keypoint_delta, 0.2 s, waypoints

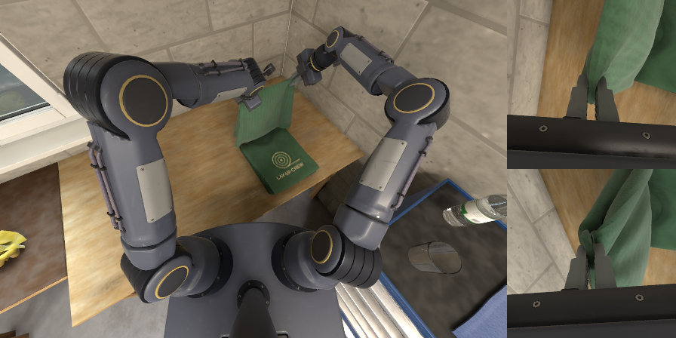R 155 480 671, -47 81 36, 30 53 -80, 7. L -32 480 562, -9 81 58, 55 53 -65, 8. Base. Head -2 61. Camera 1584, 0 88 48, 100 0 0

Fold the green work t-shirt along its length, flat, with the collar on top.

R500487509494501489491495495 L492487504508495505512501499 B500500500 E500500
